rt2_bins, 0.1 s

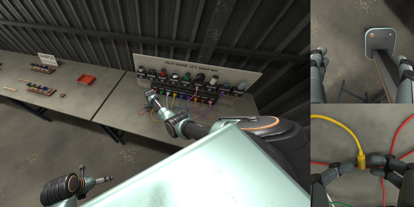R 584 -228 18, 7 -8 -99, 75 67 0, 26, tips 0 -22 129, 12 21 131, -12 21 131. L 232 248 131, 0 -1 -100, -9 -100 1, 126, tips 0 75 145, 12 -74 147, -12 -74 147. Base. Head -26 53. Camera 118 -32 799, 54 -26 -80, -44 -90 0

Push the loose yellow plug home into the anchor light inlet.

0 128 128 124 128 128 128 202 128 128 128 128 128 128 128 128 128 128 128 128 128 128 128 0 128 128 128 128 128 128 128 128 128 128 128 128 128 128
